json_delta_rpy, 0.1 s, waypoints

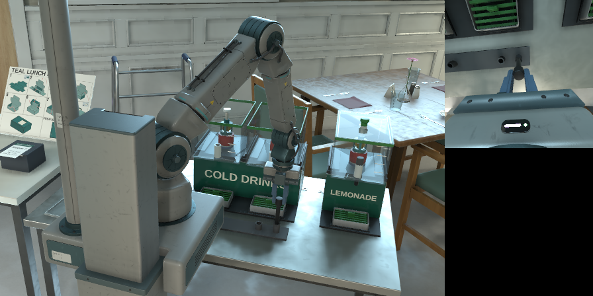R 458 -229 836, 1 0 -100, 4 -100 0, 22. Base. Camera -857 -427 1620, 87 26 -42, 30 -95 3

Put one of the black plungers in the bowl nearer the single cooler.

{"arm": {"position": {"x": 9.5, "y": 3.0, "z": 100.0}, "rotation": {"roll": 0.3, "pitch": 0.2, "yaw": -0.1}, "grip": 0.00}}
